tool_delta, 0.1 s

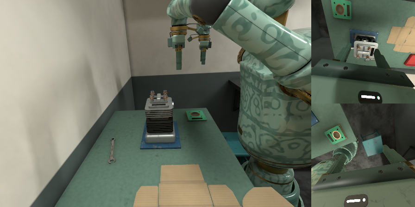R 288 161 1054, 0 100 0, 19 0 98, 110. L 95 121 711, 0 100 0, -16 0 -99, 68. Base. Camera 458, -2 38 92, 100 6 0

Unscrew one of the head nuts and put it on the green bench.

R500500500 L470520514500500492460 B500500500
